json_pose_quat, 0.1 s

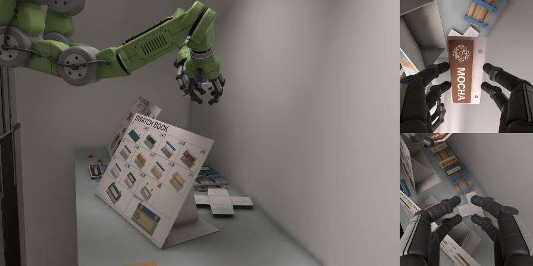R 541 -138 359, 22 59 -77, 94 -34 0, 15, tips 18 -16 147, 18 15 146, -18 16 147, -18 -15 147. L 542 64 359, 24 -42 -88, 86 50 -1, 53, tips 18 34 147, 18 -35 147, -18 -35 146, -18 34 147. Base. Camera 373 -1214 496, 14 97 -22, 99 -13 6
{"right": {"position": [0.541, -0.138, 0.359], "rotation": [0.193, -0.771, -0.541, -0.275], "gripper": 0.015, "thumb": [0.018, -0.016, 0.147], "index": [0.018, 0.015, 0.146], "middle": [-0.018, 0.016, 0.147], "ring": [-0.018, -0.015, 0.147]}, "left": {"position": [0.542, 0.064, 0.359], "rotation": [0.214, 0.482, 0.840, -0.126], "gripper": 0.053, "thumb": [0.018, 0.034, 0.147], "index": [0.018, -0.035, 0.147], "middle": [-0.018, -0.035, 0.146], "ring": [-0.018, 0.034, 0.147]}, "base": [0.000, 0.000, 0.000]}

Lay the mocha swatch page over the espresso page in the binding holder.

{"right": {"position": [0.541, -0.139, 0.359], "rotation": [0.193, -0.771, -0.540, -0.275], "gripper": 0.016, "index": [0.018, 0.016, 0.147], "ring": [-0.018, -0.016, 0.147]}, "left": {"position": [0.542, 0.063, 0.359], "rotation": [0.214, 0.482, 0.840, -0.125], "gripper": 0.038, "thumb": [0.018, 0.028, 0.145], "index": [0.018, -0.025, 0.145], "middle": [-0.018, -0.027, 0.145], "ring": [-0.018, 0.026, 0.145]}, "base": [-0.046, 0.019, 0.116]}
